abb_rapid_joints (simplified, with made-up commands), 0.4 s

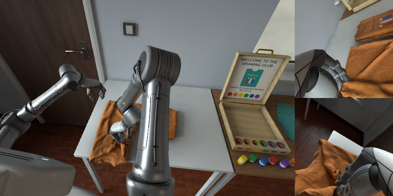R joints 128 27 -142 112 -133 -11 -113, 477 -46 78, -2 -14 -99, 14 98 -14, 0, tips 17 42 135, 27 53 135, 5 51 135, -11 52 131. L joints 53 41 -31 102 68 -81 1, 695 146 164, 0 0 -100, -60 80 0, 32, tips 15 -26 134, 25 -75 136, 6 -75 135, -11 -75 132. Torso joints 633. Base. Camera 25 -223 863, 71 7 -70, 13 -99 4
T_ROB_R: MoveAbsJ [127.6,27.2,-141.6,111.9,-132.9,-10.6,-112.9], v10, fine, tool0;
T_ROB_R: g_MoveTo 0.0;
T_ROB_R: Set_thumb [17.1,42.2,134.7];
T_ROB_R: Set_index [26.7,52.9,135.4];
T_ROB_R: Set_middle [4.7,51.2,134.8];
T_ROB_R: Set_ring [-11.0,51.7,131.4];
T_ROB_L: MoveAbsJ [52.8,40.8,-31.0,102.1,67.8,-81.0,0.9], v10, fine, tool0;
T_ROB_L: g_MoveTo 32.5;
T_ROB_L: Set_thumb [14.5,-26.2,134.4];
T_ROB_L: Set_index [24.5,-75.2,135.8];
T_ROB_L: Set_middle [6.3,-74.5,135.2];
T_ROB_L: Set_ring [-11.3,-75.4,131.6];
Set_torso [633.3];
Set_base [0.0,0.0,0.0];

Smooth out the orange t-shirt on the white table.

T_ROB_R: MoveAbsJ [129.4,15.2,-142.4,107.1,-131.0,-11.0,-106.2], v150, fine, tool0;
T_ROB_R: Set_thumb [20.8,75.0,119.1];
T_ROB_R: Set_index [19.7,35.0,127.4];
T_ROB_R: Set_middle [5.4,42.8,130.3];
T_ROB_L: g_MoveTo 32.3;
T_ROB_L: Set_thumb [14.6,-25.7,134.2];
T_ROB_L: Set_index [24.6,-75.2,135.9];
T_ROB_L: Set_middle [6.4,-74.5,135.2];
T_ROB_L: Set_ring [-11.3,-74.6,131.6];
Set_base [-0.2,0.1,0.0];
